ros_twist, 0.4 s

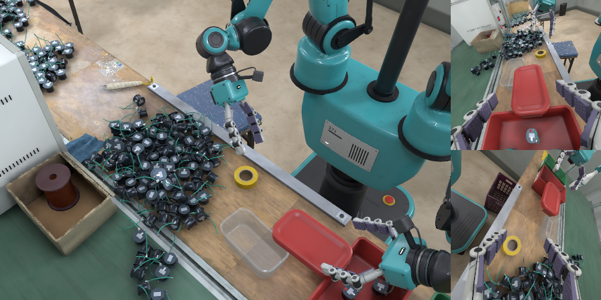R 407 -129 119, 23 70 -68, 89 13 43, 82. L 499 186 135, 8 -84 -54, -100 -8 -2, 116. Camera 953 295 932, -47 -43 -77, -68 74 0

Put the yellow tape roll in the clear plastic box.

right_twist: {linear: {x: -0.012, y: 0.055, z: -0.078}, angular: {x: -0.59, y: -0.10, z: 0.19}}
right_gripper: {position: 0.082}
left_twist: {linear: {x: 0.000, y: -0.015, z: -0.019}, angular: {x: 0.06, y: 0.03, z: -0.09}}
left_gripper: {position: 0.116}
